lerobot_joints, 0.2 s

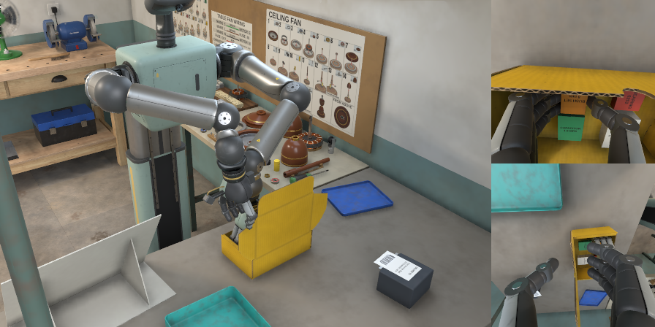R joints 109 20 -114 77 -69 28 -32, 618 -102 1050, -3 17 -98, -100 0 3, 44, tips 0 -32 145, 23 30 146, 0 30 147, -23 30 146. L joints 85 8 -115 85 -63 -3 77, 499 15 822, 0 0 -100, 1 100 0, 35, tips 0 28 145, 23 -24 146, 0 -24 146, -23 -25 147. Torso joints 787. Base. Camera 1515 -747 1834, -70 52 -48, 59 80 0
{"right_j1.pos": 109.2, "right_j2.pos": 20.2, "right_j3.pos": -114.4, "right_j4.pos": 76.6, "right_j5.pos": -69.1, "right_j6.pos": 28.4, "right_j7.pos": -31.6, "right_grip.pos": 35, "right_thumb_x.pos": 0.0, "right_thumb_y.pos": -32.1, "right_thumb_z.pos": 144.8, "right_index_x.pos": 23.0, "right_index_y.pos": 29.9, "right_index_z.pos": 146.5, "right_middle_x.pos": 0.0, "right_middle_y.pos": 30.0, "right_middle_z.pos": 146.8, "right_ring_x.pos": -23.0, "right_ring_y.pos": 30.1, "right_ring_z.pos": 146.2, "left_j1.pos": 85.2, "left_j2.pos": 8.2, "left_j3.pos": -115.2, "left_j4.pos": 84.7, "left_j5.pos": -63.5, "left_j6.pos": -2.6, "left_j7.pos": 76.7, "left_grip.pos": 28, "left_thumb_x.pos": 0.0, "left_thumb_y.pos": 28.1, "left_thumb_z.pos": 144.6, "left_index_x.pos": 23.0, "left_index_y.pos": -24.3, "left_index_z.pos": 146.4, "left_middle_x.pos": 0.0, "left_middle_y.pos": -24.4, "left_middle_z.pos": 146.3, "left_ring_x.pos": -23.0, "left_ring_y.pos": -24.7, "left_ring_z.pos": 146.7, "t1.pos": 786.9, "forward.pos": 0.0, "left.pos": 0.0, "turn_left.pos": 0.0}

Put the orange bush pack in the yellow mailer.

{"right_j1.pos": 109.3, "right_j2.pos": 20.2, "right_j3.pos": -114.4, "right_j4.pos": 76.6, "right_j5.pos": -69.1, "right_j6.pos": 28.4, "right_j7.pos": -31.6, "right_grip.pos": 35, "right_thumb_x.pos": 0.0, "right_thumb_y.pos": -31.6, "right_thumb_z.pos": 144.8, "right_index_x.pos": 23.0, "right_index_y.pos": 30.1, "right_index_z.pos": 146.3, "right_middle_x.pos": 0.0, "right_middle_y.pos": 30.2, "right_middle_z.pos": 147.0, "right_ring_x.pos": -23.0, "right_ring_y.pos": 30.2, "right_ring_z.pos": 146.0, "left_j1.pos": 85.2, "left_j2.pos": 8.2, "left_j3.pos": -115.2, "left_j4.pos": 84.7, "left_j5.pos": -63.5, "left_j6.pos": -2.6, "left_j7.pos": 76.7, "left_grip.pos": 17, "left_thumb_x.pos": 0.0, "left_thumb_y.pos": 26.6, "left_thumb_z.pos": 144.1, "left_index_x.pos": 23.0, "left_index_y.pos": -23.8, "left_index_z.pos": 146.0, "left_middle_x.pos": 0.0, "left_middle_y.pos": -24.0, "left_middle_z.pos": 145.8, "left_ring_x.pos": -23.0, "left_ring_y.pos": -24.2, "left_ring_z.pos": 146.2, "t1.pos": 786.9, "forward.pos": 0.1, "left.pos": 0.0, "turn_left.pos": 0.0}
